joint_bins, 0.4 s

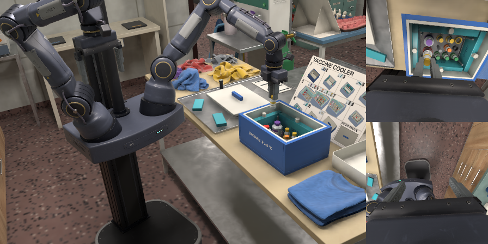R joints -51 -2 -24 86 -19 105 24, 332 -201 504, 0 0 -100, 0 -100 0, 110. L joints 49 27 29 87 -35 65 68, 440 459 218, 0 0 -100, 98 -22 0, 15. Torso joints 583. Base. Camera 1310 -645 883, -71 52 -48, 63 77 -10

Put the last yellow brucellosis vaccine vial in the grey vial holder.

128 128 128 127 128 129 128 255 93 181 128 48 111 162 134 1 127 128 128 128
